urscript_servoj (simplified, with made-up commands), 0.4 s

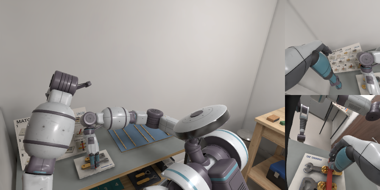R joints 125 1 -78 75 121 -91 -72, 625 265 74, 0 0 -100, -87 50 0, 23, tips 22 36 153, 34 77 155, 9 82 155. L joints 144 68 -54 106 82 -96 38, 659 397 449, 24 -8 -97, -97 -4 -24, 119, tips 22 14 152, 30 -130 154, 6 -130 154. Torso joints 272. Base. Camera -163 690 884, 64 -65 -40, -70 -71 3
right: servoj([2.1817, 0.0093, -1.3603, 1.3063, 2.1131, -1.5849, -1.2640])
right: rq_move(206)
right: set_thumb([0.022, 0.036, 0.153])
right: set_index([0.034, 0.077, 0.155])
right: set_middle([0.009, 0.082, 0.155])
left: servoj([2.5211, 1.1861, -0.9462, 1.8475, 1.4285, -1.6787, 0.6661])
left: rq_move(0)
left: set_thumb([0.022, 0.014, 0.152])
left: set_index([0.030, -0.130, 0.154])
left: set_middle([0.006, -0.130, 0.154])
set_torso([0.272])
set_base([0.000, 0.000, 0.0000])

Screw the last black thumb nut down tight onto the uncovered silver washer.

right: servoj([2.2175, 0.1563, -1.4179, 1.5381, 1.9776, -1.2168, -0.7147])
right: rq_move(244)
right: set_thumb([0.022, 0.048, 0.150])
right: set_index([0.033, 0.069, 0.153])
right: set_middle([0.008, 0.075, 0.152])
set_base([0.000, 0.000, 0.0001])
